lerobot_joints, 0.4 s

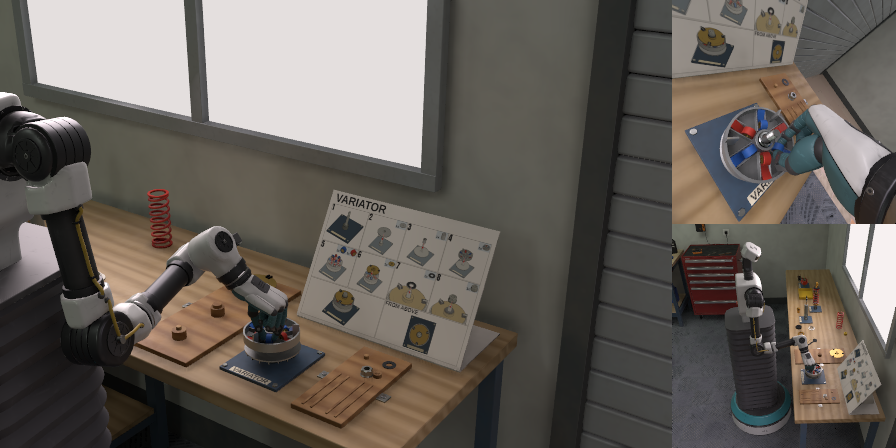R joints -7 11 107 -24 -88 72, 346 -382 85, 0 0 -100, 33 -94 0, 1, tips 16 34 124, 17 56 125, 7 44 63, -10 43 56, -22 42 51. Torso joints 439. Base. Camera -1043 -1230 1028, 82 41 -40, 45 -89 0
{"j1.pos": -7.5, "j2.pos": 11.5, "j3.pos": 107.0, "j4.pos": -24.0, "j5.pos": -88.1, "j6.pos": 71.8, "grip.pos": 1, "thumb_x.pos": 15.7, "thumb_y.pos": 34.0, "thumb_z.pos": 123.8, "index_x.pos": 16.5, "index_y.pos": 56.3, "index_z.pos": 125.4, "middle_x.pos": 6.8, "middle_y.pos": 44.4, "middle_z.pos": 63.0, "ring_x.pos": -10.1, "ring_y.pos": 43.3, "ring_z.pos": 55.8, "little_x.pos": -21.9, "little_y.pos": 41.9, "little_z.pos": 51.1, "t1.pos": 439.4, "forward.pos": 0.0, "left.pos": 0.0, "turn_left.pos": 0.0}

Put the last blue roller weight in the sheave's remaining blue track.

{"j1.pos": -7.4, "j2.pos": 11.5, "j3.pos": 107.1, "j4.pos": -24.1, "j5.pos": -88.2, "j6.pos": 71.8, "grip.pos": 9, "thumb_x.pos": 15.6, "thumb_y.pos": 30.0, "thumb_z.pos": 123.9, "index_x.pos": 16.3, "index_y.pos": 62.1, "index_z.pos": 125.5, "middle_x.pos": 6.8, "middle_y.pos": 44.5, "middle_z.pos": 63.0, "ring_x.pos": -10.2, "ring_y.pos": 43.6, "ring_z.pos": 55.6, "little_x.pos": -21.5, "little_y.pos": 41.9, "little_z.pos": 51.1, "t1.pos": 439.4, "forward.pos": 0.0, "left.pos": -0.1, "turn_left.pos": 0.0}
